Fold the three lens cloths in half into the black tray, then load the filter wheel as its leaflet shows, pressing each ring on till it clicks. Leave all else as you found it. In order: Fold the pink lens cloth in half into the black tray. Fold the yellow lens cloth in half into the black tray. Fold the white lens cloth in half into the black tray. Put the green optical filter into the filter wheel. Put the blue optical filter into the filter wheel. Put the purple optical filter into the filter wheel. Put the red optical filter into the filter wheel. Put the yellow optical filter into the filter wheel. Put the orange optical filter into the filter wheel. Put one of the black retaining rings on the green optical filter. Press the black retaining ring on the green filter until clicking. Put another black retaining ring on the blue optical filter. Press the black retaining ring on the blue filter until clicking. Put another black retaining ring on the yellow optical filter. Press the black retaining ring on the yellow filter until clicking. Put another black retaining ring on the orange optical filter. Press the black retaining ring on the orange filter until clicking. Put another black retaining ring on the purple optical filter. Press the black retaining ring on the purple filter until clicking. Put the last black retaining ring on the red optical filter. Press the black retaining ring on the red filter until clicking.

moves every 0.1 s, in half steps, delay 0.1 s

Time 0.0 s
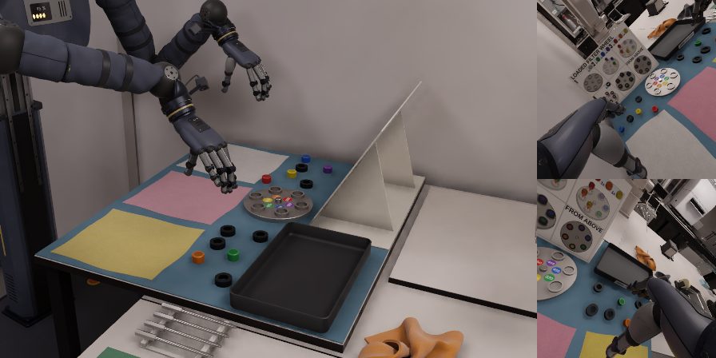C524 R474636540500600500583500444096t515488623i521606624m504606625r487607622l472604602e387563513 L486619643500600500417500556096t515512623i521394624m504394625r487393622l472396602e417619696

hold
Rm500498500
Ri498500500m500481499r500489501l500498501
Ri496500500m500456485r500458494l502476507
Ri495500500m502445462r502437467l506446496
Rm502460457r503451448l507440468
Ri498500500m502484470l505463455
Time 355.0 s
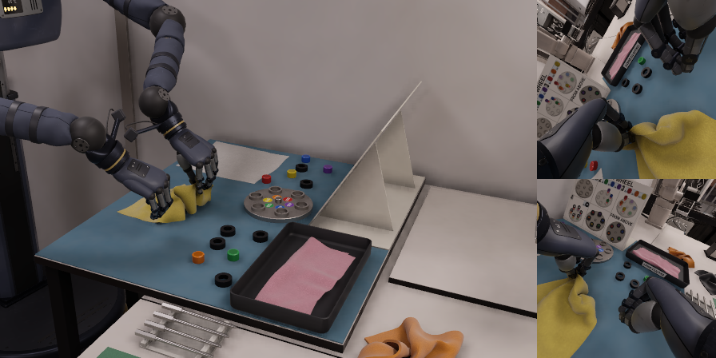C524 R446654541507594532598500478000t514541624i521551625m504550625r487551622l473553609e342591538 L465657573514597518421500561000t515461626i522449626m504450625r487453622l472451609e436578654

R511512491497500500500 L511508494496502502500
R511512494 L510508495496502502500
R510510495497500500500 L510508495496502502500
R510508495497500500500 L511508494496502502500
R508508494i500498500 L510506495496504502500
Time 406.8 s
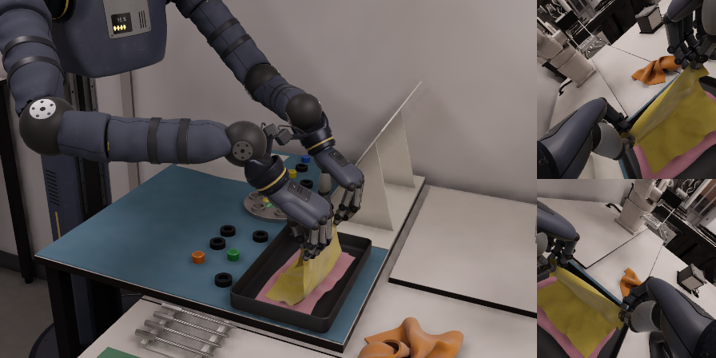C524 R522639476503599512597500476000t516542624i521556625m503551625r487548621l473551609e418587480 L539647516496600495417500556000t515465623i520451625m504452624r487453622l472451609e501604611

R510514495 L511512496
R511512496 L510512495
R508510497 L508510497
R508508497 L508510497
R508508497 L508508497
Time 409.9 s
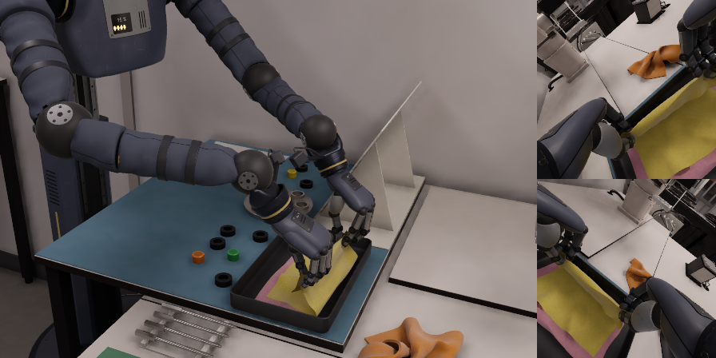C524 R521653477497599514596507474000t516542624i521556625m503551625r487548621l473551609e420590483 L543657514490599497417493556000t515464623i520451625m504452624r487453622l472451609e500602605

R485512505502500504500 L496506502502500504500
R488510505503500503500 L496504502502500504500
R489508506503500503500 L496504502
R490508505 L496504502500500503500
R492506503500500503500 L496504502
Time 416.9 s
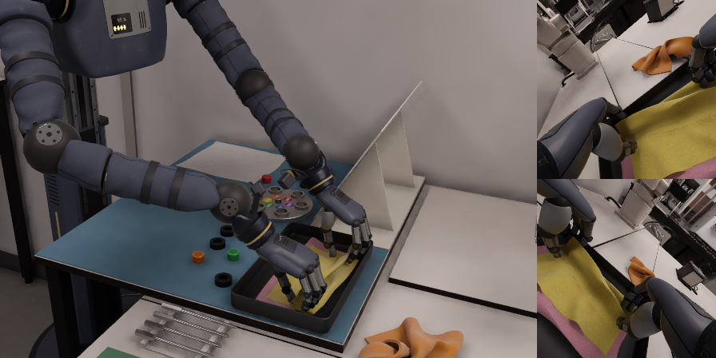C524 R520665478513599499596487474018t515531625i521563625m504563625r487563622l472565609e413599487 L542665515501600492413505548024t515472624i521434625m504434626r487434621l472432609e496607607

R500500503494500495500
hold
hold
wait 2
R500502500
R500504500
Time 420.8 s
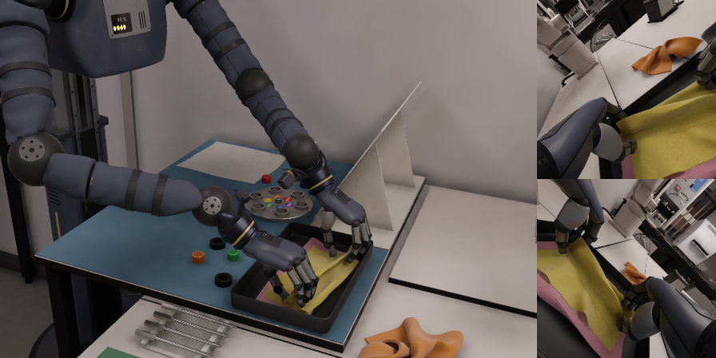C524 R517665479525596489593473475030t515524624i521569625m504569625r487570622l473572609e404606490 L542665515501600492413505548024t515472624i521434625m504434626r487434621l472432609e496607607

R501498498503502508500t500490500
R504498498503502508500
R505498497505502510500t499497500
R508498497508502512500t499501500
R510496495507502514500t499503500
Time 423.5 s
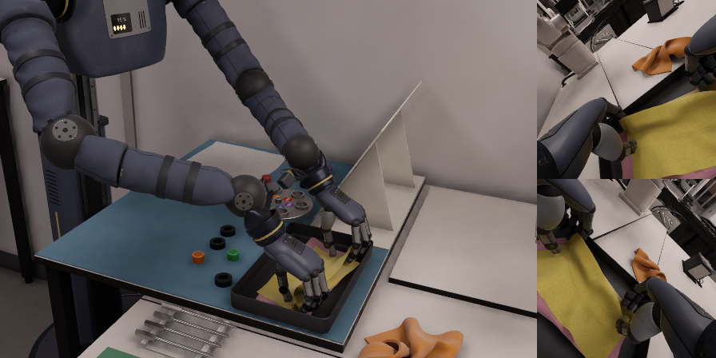C524 R519667478497600501596503471025t515526624i521566625m504566625r487561622l473564609e420598490 L542665515501600492413505548024t515472624i521434625m504434626r487434621l472432609e496607607

hold
R497508500
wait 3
R497502500
R497494500502500501500
R499486502503500500500
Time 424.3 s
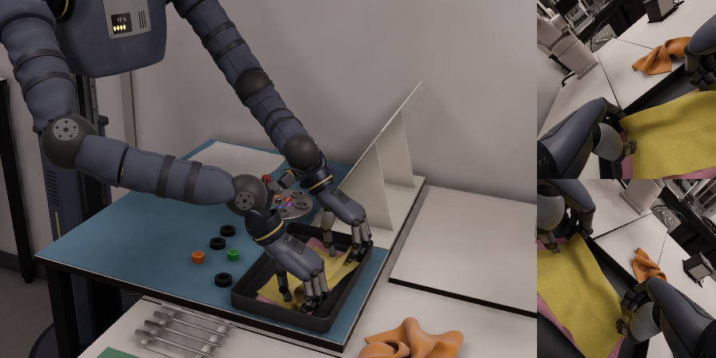C524 R519667478497600501596503471025t515526624i521567625m504566625r487561622l473564609e420598489 L542665515501600492413505548024t515472624i521434625m504434626r487434621l472432609e496607607

R500480500505502497500
R497478500510502495500
R496480502514502493500t500496500i500505500m500505500r500507499l500508500
R497482503514504493500t500495500i500506500m500506500
R496486505514504493500r500508500l500508500
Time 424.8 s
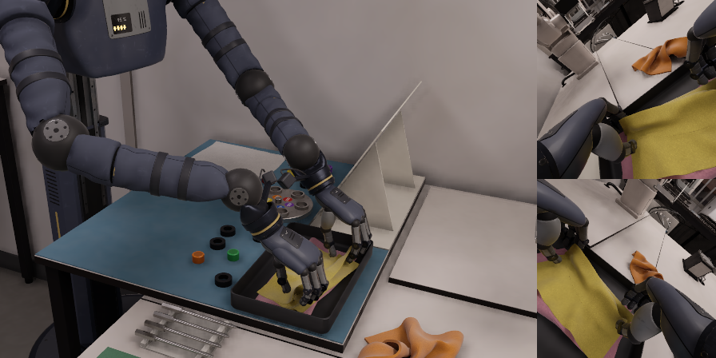C524 R519661479501599510595502469032t515523624i521570625m504570625r487566621l473570609e416597487 L542665515501600492413505548024t515472624i521434625m504434626r487434621l472432609e496607607

R495490506514502493500r500506500l499505500
R495494506512502495500
R496496505508502497500
R497498503505502497500
hold
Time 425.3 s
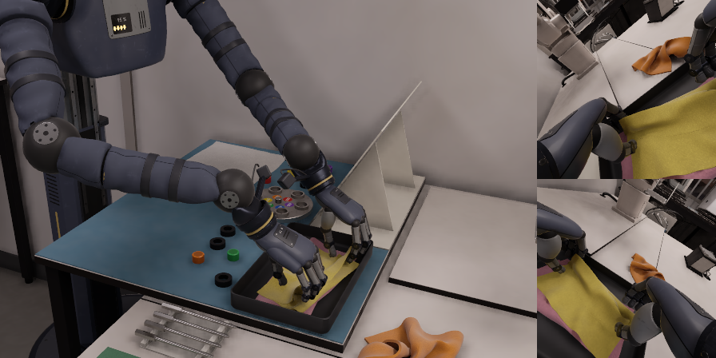C524 R518660480506598519594501467036t515521624i521572625m504572625r487572621l472575609e413598486 L542665515501600492413505548024t515472624i521434625m504434626r487434621l472432609e496607607

hold
hold
L500498500500502500500
L498498499499504502500
L500496497497508500500
L498494496497510500500
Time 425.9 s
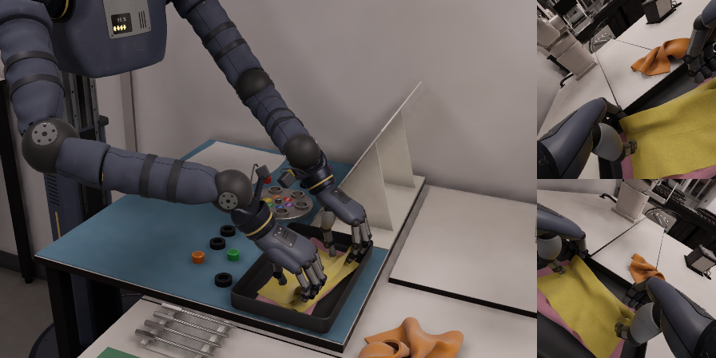C524 R518660480506598520594501467036t515521624i521572625m504572625r487572621l472575609e413598486 L542665514501600491415505552024t515472624i521434625m504434626r487434621l472432609e496607608

L497494495499510502500
L497494495497510503500
L497496497
L498496499497504500500
L498498499
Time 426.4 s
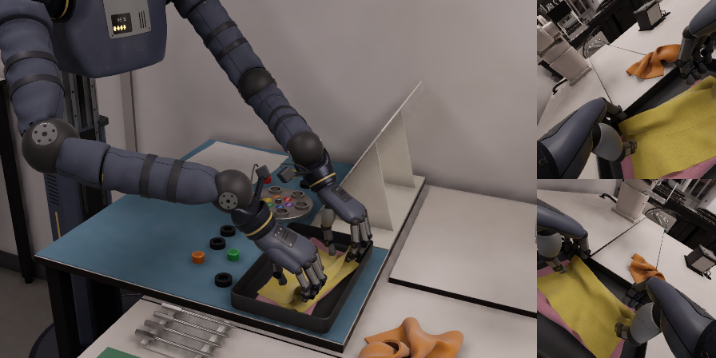C524 R518660480506598520594501467036t515521624i521572625m504572625r487572621l472575609e413598486 L541663513499599489418505557024t515472624i521434625m504434626r487434621l472432609e497606609

L500500500500502500500
hold
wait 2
Lt500496500i500504500m500505499r500503500l500504500
L501498498i500505500m500506499r500504500l500505500
L503498497t500496500i500505500m500506500l500505500
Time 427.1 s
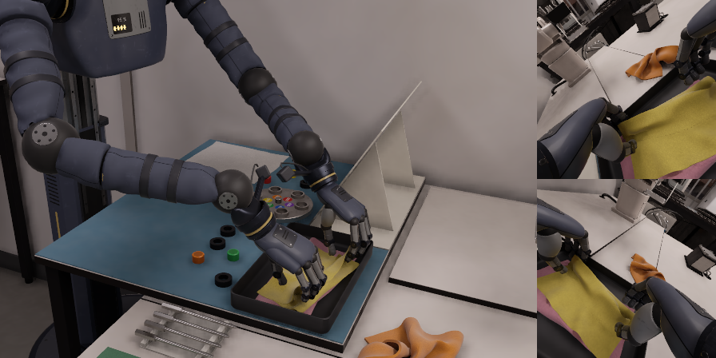C524 R518660480506598520594501467036t515521624i521572625m504572625r487572621l472575609e413598486 L542664513499599489418505557019t515471624i521436625m504436625r487435621l472434609e497606609

L505500497t500496500i500505500m500504500r500504500l500505500
L505500497t500496500i500505500m500505500r500504500l500505500
L505498497t500496500i500505500m500505500r500504500l500505500
L504498495t500496500i500505500m500505500r500504500l501505500
L504498495t500496500i500505500m500505500r500504500l501505500
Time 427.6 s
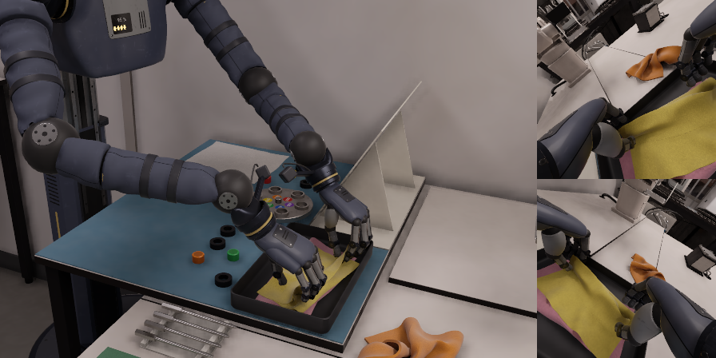C524 R518660480506598520594501467036t515521624i521572625m504572625r487572621l472575609e413598486 L543663512499599489418505557004t515464624i521445626m504445625r487442621l472443609e498605607

Lt500496500i500506500m500505500r500504500l500505500
L503500500t500496500i500506499m500505500r500504500l500505500
Lt500495500i500506498m500505500r500504500l500505500
Lt500494500r500504500
Lt500495499i499503499m500502499r500506500
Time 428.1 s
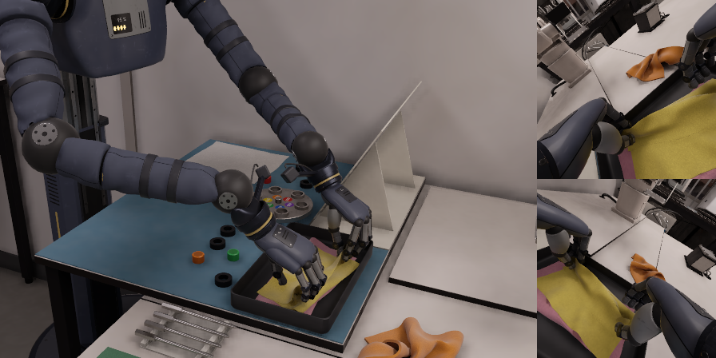C524 R518660480506598520594501467036t515521624i521572625m504572625r487572621l472575609e413598486 L544663512499599489418505557000t515462625i522449626m504451626r487448621l472450610e498605607

Lt501490496i499506498m500503498
L500500500t501486495i498508497m501504498
Lt501484495i499509497m501505498
hold
hold
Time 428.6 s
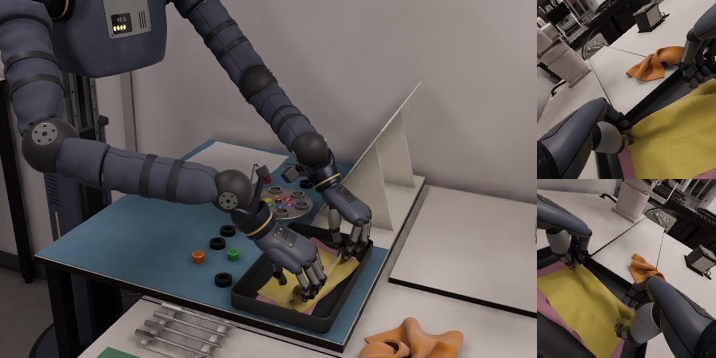C524 R518660480506598520594501467036t515521624i521572625m504572625r487572621l472575609e413598486 L544663512499599489418505557000t515462625i522450626m504451626r487453621l472451609e498605607

hold
Li498509497
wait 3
L497502500t502484494
L495502503
L493502505
L493502505
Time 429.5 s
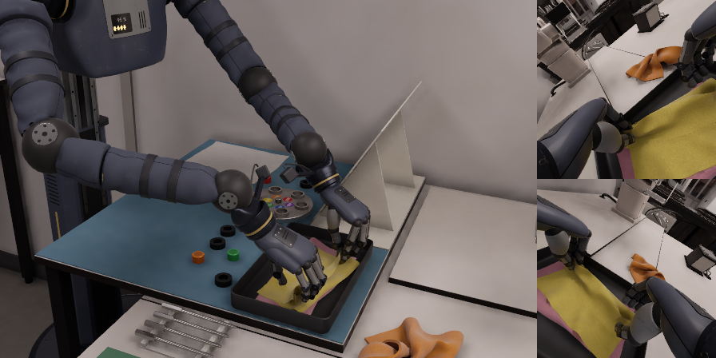C524 R518660480506598520594501467036t515521624i521572625m504572625r487572621l472575609e413598486 L543664512499599489418505557000t515462625i521450626m504452626r487453621l472451609e497605607

L490502505
L489502506
L489502509500502500500
L486500509
L488500511499502502500
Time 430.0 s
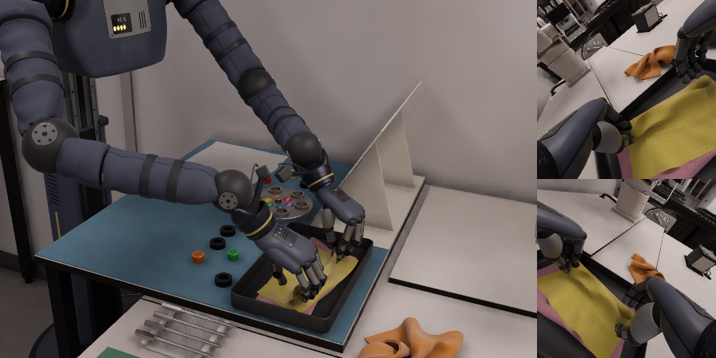C524 R518660480506598520594501467036t515521624i521572625m504572625r487572621l472575609e413598486 L540664514499599489419505558000t515462625i521450626m504452626r487453621l472451609e497607610

L486500509499502502500
L486500509499502502500
L488500508500502500500
L491500508500502500500
L491500508
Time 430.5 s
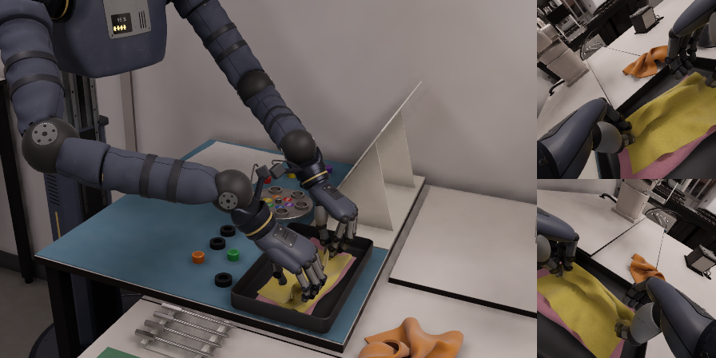C524 R518660480506598520594501467036t515521624i521572625m504572625r487572621l472575609e413598486 L537664516498599488420505559000t515462625i521450626m504452626r487453621l472451609e496609614

L493500508
L496500505500502500500
L495500503
hold
hold
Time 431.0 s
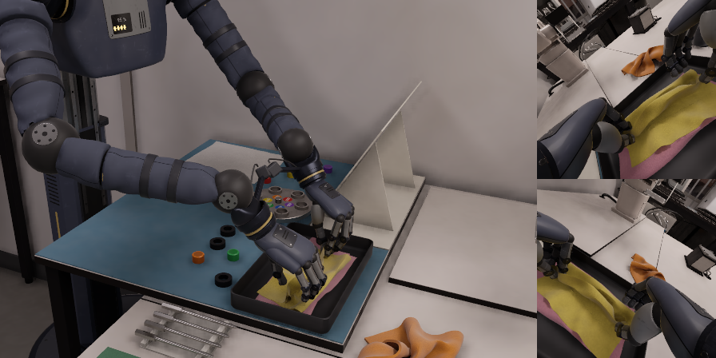C524 R518660480506598520594501467036t515521624i521572625m504572625r487572621l472575609e413598486 L535664517498599488420505560000t515462625i521450626m504452626r487453621l472451609e496610616

hold
R497500500500498500500t500504500i500496500m500495500r500496500l500496500
R494500500497498500500
R492500501494498500500t500504500i500496500m500495500r500496500l500495500
R490500502493496502500t500503500i500496500m500496500r500496500l500496500
R490500502493496502500t500503500i500496500
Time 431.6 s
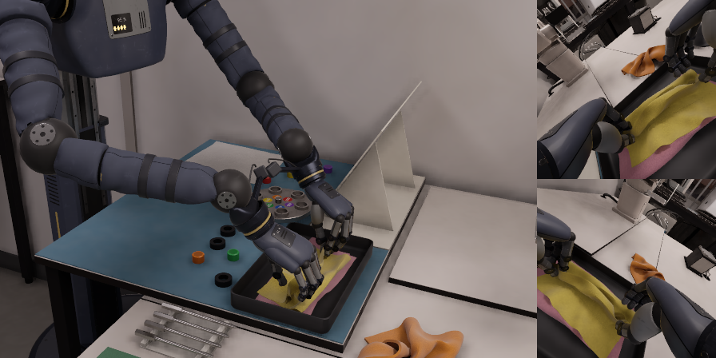C524 R516660480506598517595500469027t515525624i521568625m504567625r487568621l472570609e412598486 L535664517498599488420505560000t515462625i521450626m504452626r487453621l472451609e496610616

R490500499493496502500m500499500
R492502501493498502500t500501500i500499500
R494502500496498502500t501505499i500498499m500498499
R496502502t500500501i500501500m500499500
R500504500499500502500t500503500i500498500m500499500
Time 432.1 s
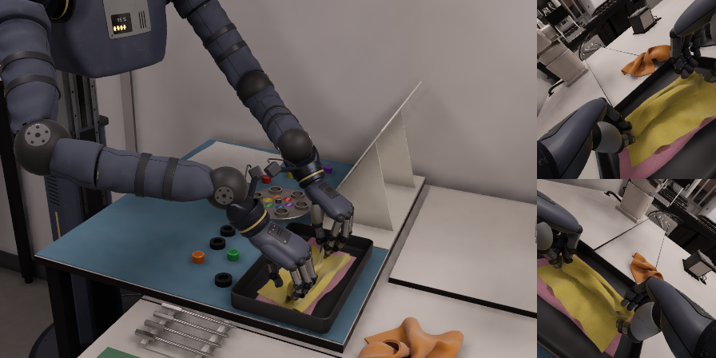C524 R514660480504599512596500471019t515530623i521564625m504564625r487565621l472568609e410598485 L535664517498599488420505560000t515462625i521450626m504452626r487453621l472451609e496610616

R502508501497500500500t500499501i500501501m500501501
R502510501497500500500
R497512500m500501500
R499512502497500500500
R500512500
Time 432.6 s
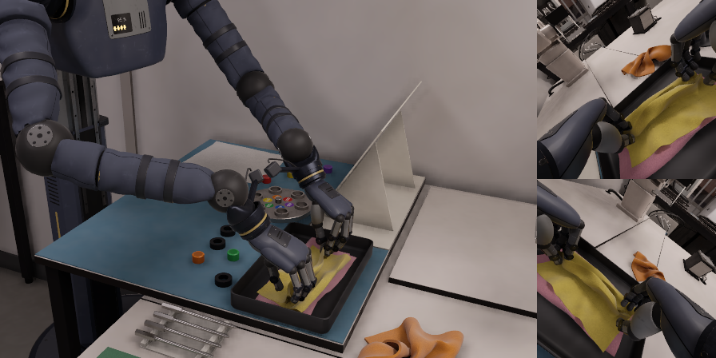C524 R514663480503599510596500471021t515529625i521565626m504565625r487565621l472568609e411599486 L535664517498599488420505560000t515462625i521450626m504452626r487453621l472451609e496610616

R500512500499500502500
R500510500499500502500
R500506500
hold
hold
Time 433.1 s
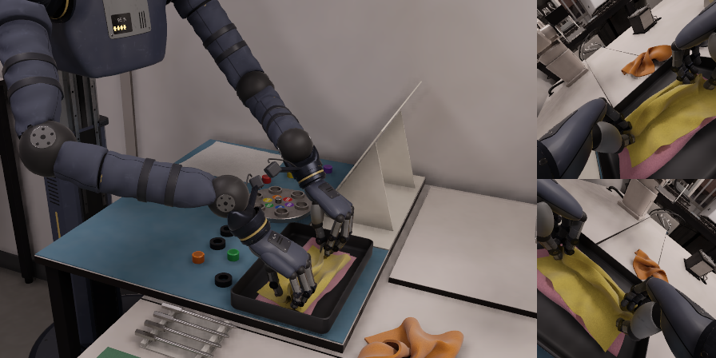C524 R514665480503600509596500471021t515529625i521565626m504565625r487565621l472568609e411600487 L535664517498599488420505560000t515462625i521450626m504452626r487453621l472451609e496610616

hold
Rt500506500i500495500m500495500r500496500l500494500
hold
Rt500506500i500494500m500495500r500496500l500494500
Rt500505500i500494500m500495500r500496500l500494500
Rt500505500i500494500m500495500r500496500l500494500
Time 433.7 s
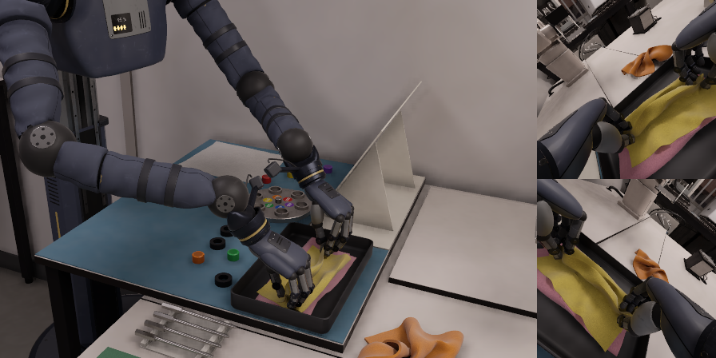C524 R514665480503600509596500471008t515536625i521558626m504559625r487560621l472560610e411600487 L535664517498599488420505560000t515462625i521450626m504452626r487453621l472451609e496610616

Rt500505500i500494500m500495500r500496500l500494500
Rt500505500i500494500m500495500r500496500l500494500
Rt500506500i500493499m500495500r500496500l500494500
Rt500508499i500493498m500494500r500496500l500495499
Rt500505499m500493499r500496500
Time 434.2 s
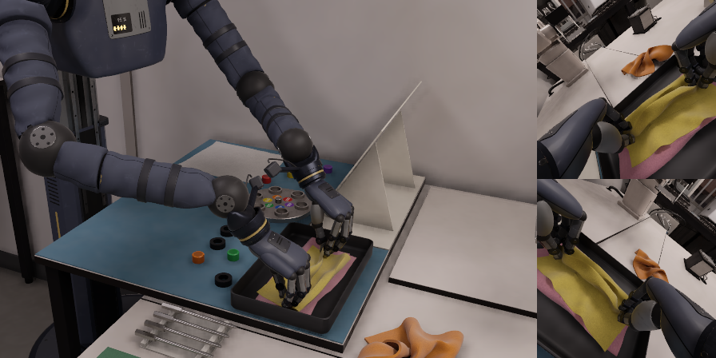C524 R514665480503600509596500471000t515538626i522552626m504553627r487554621l472551609e411600487 L535664517498599488420505560000t515462625i521450626m504452626r487453621l472451609e496610616

Rt500508497m500497498r500493500
Rt501514496i499493498m500497498
Rt501520494i499491497m500496497
hold
Ri498490496
hold
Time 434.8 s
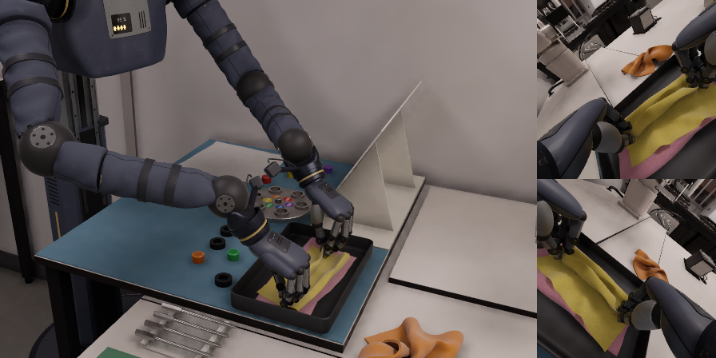C524 R514665480503600509596500471000t515538626i522551626m503552626r487547621l472549609e411600487 L535664517498599488420505560000t515462625i521450626m504452626r487453621l472451609e496610616

hold
hold
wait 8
R500496500 L500496500
R500492500500498500500 L503492500500498503500
R503488500 L503490500
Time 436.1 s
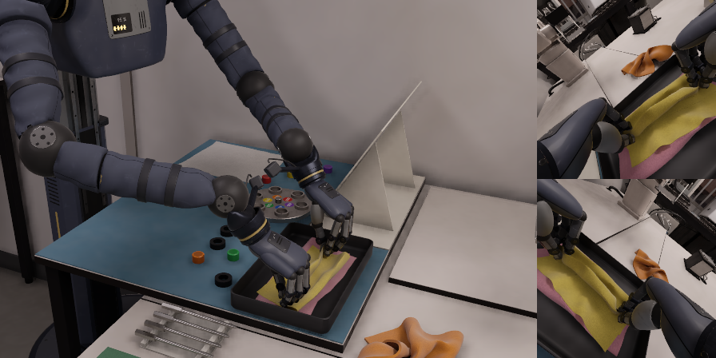C524 R514665480503600509596500471000t514537626i521551626m503552626r487547621l472549609e411600487 L535664517498599488420505560000t515462625i521450626m504452626r487453621l472451609e496610616

R503488500501496498500 L501490498502496501500
R504486498 L501490498503496503500
R503484497503496500500 L501490498
R503484500503496500500 L503490500503498503500e510490495
R503484500503496500500 L503486500503496503500
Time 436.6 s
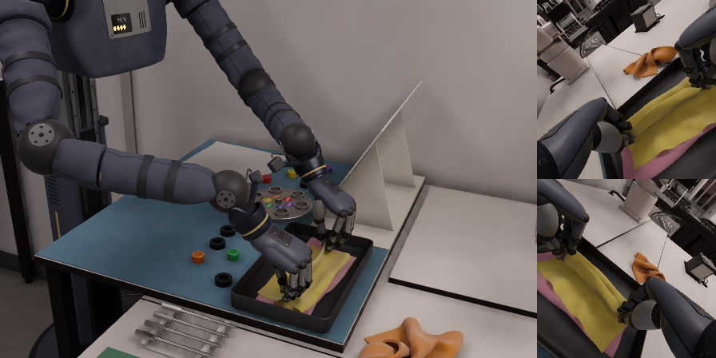C524 R515661480503599511597500475000t514537626i521551626m503552626r487547621l472549609e412598485 L536661517496599490419502558000t515462625i521450626m504452626r487453621l472451609e497608614

R503482500 L503484500502496501500
R503478497 L500484500502496501500
R504476498 L500482500
R504474498501500498500 L498478499
R504472498 L500478500
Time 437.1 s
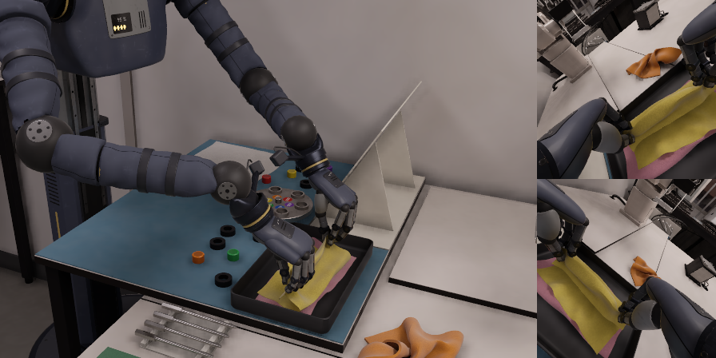C524 R516656480503599512597500476000t514537626i521551626m503552626r487547621l472549609e412596484 L536657517495599491417500556000t515462625i521450626m504452626r487453621l472451609e498607614

R504470498 L500478500
R504468498 L500474500
R504466498500502500500 L500472500500498500500
R504464498e502482486 L502470501
R501462498e502482486 L500468500
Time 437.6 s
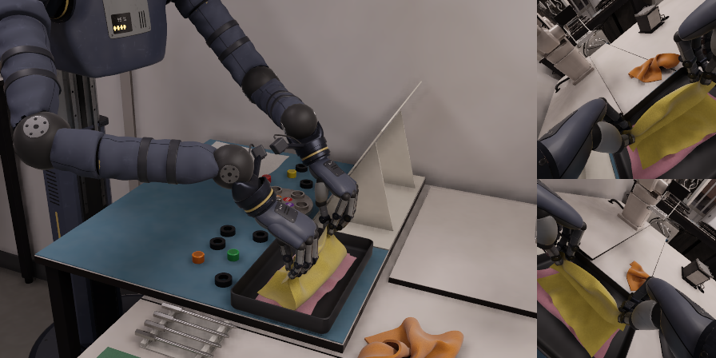C524 R517647479504599512597499475000t514537626i521551626m503552626r487547621l472549609e412593481 L536649517495599491416500555000t515462625i521450626m504452626r487453621l472451609e500606614

R500462500 L499468502
R499460502 L496466502
R497460500 L495464503
R497460500 L493462505
R499460502 L492462503
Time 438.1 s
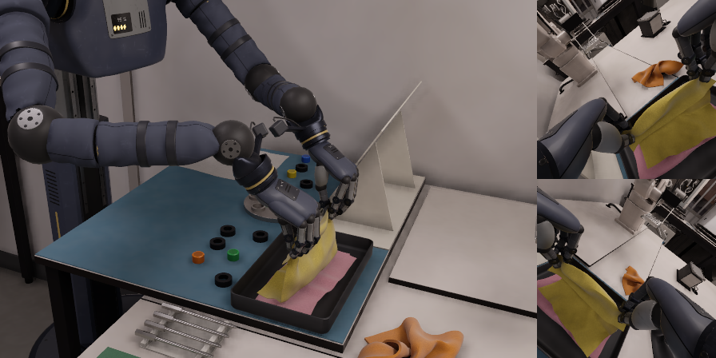C524 R517637479504599512597500475000t514537626i521551626m503552626r487547621l472549609e411590479 L535641517495599491416501555000t515462625i521450626m504452626r487453621l472451609e501605614

R499460502 L492460503
R497462500 L493460502
R496462502 L495462503e513488498
R497462500 L493464502e513488498
R499464502 L496466502
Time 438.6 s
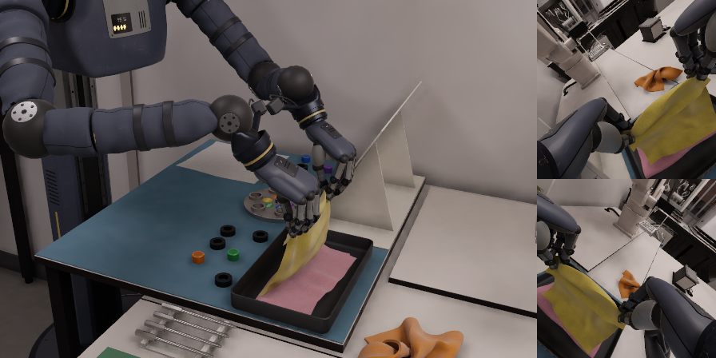C524 R516627479504599512597500475000t514537626i521551626m503552626r487547621l472549609e411586476 L533631518495599491416501555000t515462625i521450626m504452626r487453621l472451609e504602614

R499468502 L496468502
R499468502 L497470503
R499470502 L496472502
R497474500 L499472502
R497476500 L497476500
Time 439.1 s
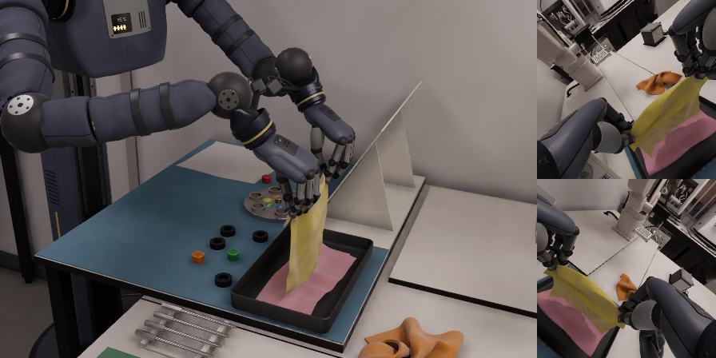C524 R516618479504599512597499475000t514537626i521551626m503552626r487547621l472549609e411584475 L532622519495599491416500555000t515462625i521450626m504452626r487453621l472451609e506600613

R499478502 L497478500
R499480502 L497480500
R497482500 L499480502
R497484500 L499482502
R500484500 L500484500
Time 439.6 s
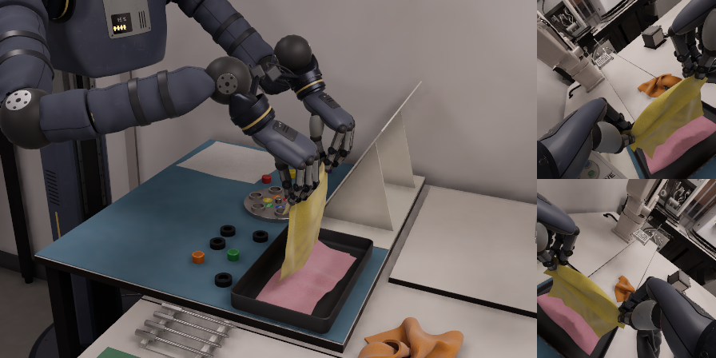C524 R515613480504599512597500475000t514537626i521551626m503552626r487547621l472549609e411582474 L532617519495599491416500555000t515462625i521450626m504452626r487453621l472451609e507599612

R500486500 L500486500
R499488502 L499488502
R499488502 L497490500
R500488500 L498490499
L500494500
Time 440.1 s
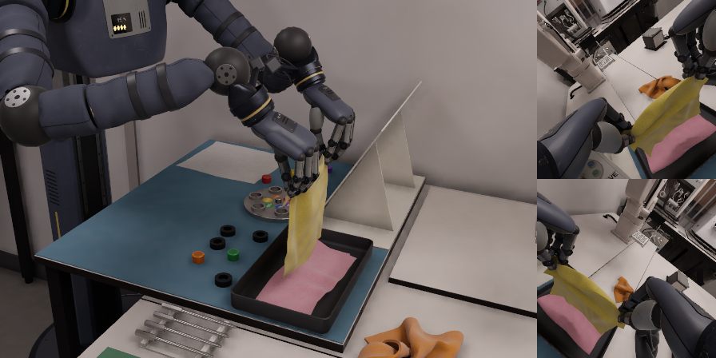C524 R515610480504599512597500475000t514537626i521551626m503552626r487547621l472549609e412580473 L532614519495599491416501555000t515462625i521450626m504452626r487453621l472451609e507598611

hold
hold
hold
R499500502
hold
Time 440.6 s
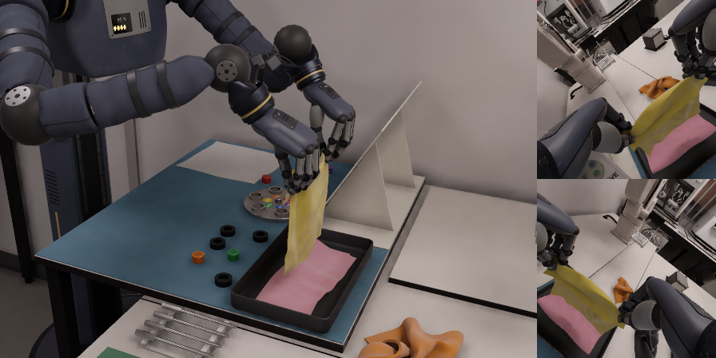C524 R515609480504599512597500475000t514537626i521551626m503552626r487547621l472549609e412580473 L532613519495599491416500555000t515462625i521450626m504452626r487453621l472451609e507598611

hold
hold
hold
hold
hold
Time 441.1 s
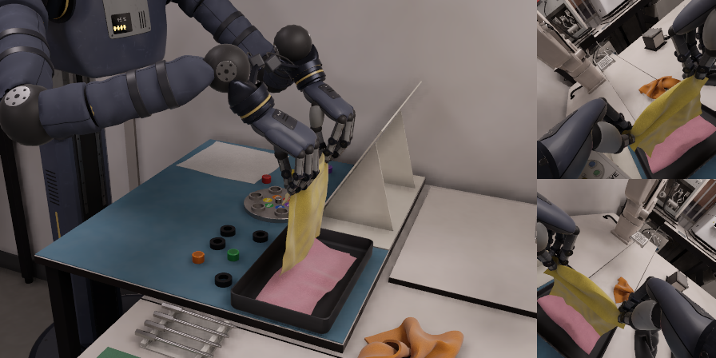C524 R515609480504599512597500475000t514537626i521551626m503552626r487547621l472549609e412580473 L532613519495599491416500555000t515462625i521450626m504452626r487453621l472451609e507598611

hold
hold
hold
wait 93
B499500500
B492500500
